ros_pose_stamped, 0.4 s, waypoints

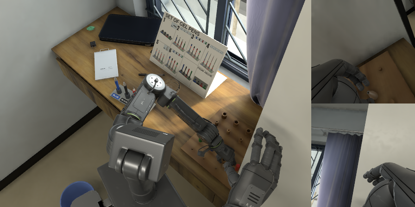R 237 -122 1640, 53 74 -42, 65 -3 76, 81, tips 13 -10 103, 18 89 104, 3 90 105, -11 90 102, -24 88 86. L 442 86 921, 0 0 -100, -52 85 0, 21, tips 13 -23 104, 20 -56 105, 5 -57 105, -8 -34 55, -18 -33 50. Base. Camera 5 -276 2165, 22 53 -82, 87 -49 -8
right_pose: {position: {x: 0.2368, y: -0.1219, z: 1.6397}, orientation: {x: 0.474, y: 0.697, z: 0.538, w: 0.014}}
right_gripper: {position: 0.0806}
right_thumb: {thumb_x: 0.0126, thumb_y: -0.0104, thumb_z: 0.1033}
right_index: {index_x: 0.0177, index_y: 0.0890, index_z: 0.1043}
right_middle: {middle_x: 0.0033, middle_y: 0.0896, middle_z: 0.1053}
right_ring: {ring_x: -0.0105, ring_y: 0.0899, ring_z: 0.1022}
right_little: {little_x: -0.0237, little_y: 0.0879, little_z: 0.0858}
left_pose: {position: {x: 0.4423, y: 0.0858, z: 0.9208}, orientation: {x: 0.269, y: -0.963, z: -0.001, w: 0.001}}
left_gripper: {position: 0.0215}
left_thumb: {thumb_x: 0.0125, thumb_y: -0.0225, thumb_z: 0.1040}
left_index: {index_x: 0.0201, index_y: -0.0564, index_z: 0.1054}
left_middle: {middle_x: 0.0054, middle_y: -0.0568, middle_z: 0.1048}
left_ring: {ring_x: -0.0082, ring_y: -0.0337, ring_z: 0.0554}
left_little: {little_x: -0.0183, little_y: -0.0327, little_z: 0.0497}
base: {forward: 0.0000, left: 0.0000, turn_left: 0.000}

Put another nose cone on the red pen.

right_pose: {position: {x: 0.2368, y: -0.1217, z: 1.6397}, orientation: {x: 0.474, y: 0.697, z: 0.538, w: 0.013}}
right_thumb: {thumb_x: 0.0125, thumb_y: -0.0103, thumb_z: 0.1033}
left_pose: {position: {x: 0.4426, y: 0.0848, z: 0.9014}, orientation: {x: 0.269, y: -0.963, z: -0.002, w: -0.002}}
left_gripper: {position: 0.0217}
left_thumb: {thumb_x: 0.0124, thumb_y: -0.0224, thumb_z: 0.1040}
left_index: {index_x: 0.0202, index_y: -0.0558, index_z: 0.1053}
left_middle: {middle_x: 0.0054, middle_y: -0.0572, middle_z: 0.1045}
left_ring: {ring_x: -0.0082, ring_y: -0.0337, ring_z: 0.0556}
left_little: {little_x: -0.0173, little_y: -0.0324, little_z: 0.0493}
base: {forward: 0.0001, left: 0.0000, turn_left: 0.000}
